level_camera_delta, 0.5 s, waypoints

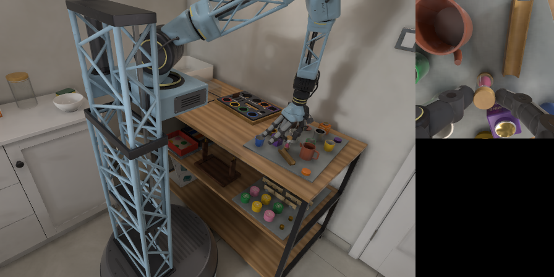R 421 641 1011, 0 100 1, -96 0 -29, 25, tips 0 -26 176, 30 120 161, 0 22 178, -30 121 161. Base. Camera 1499, 3 55 83, 100 -5 0

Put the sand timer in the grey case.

R498433515500499500483t500510497i500489509m500487496r500489509 B500500500
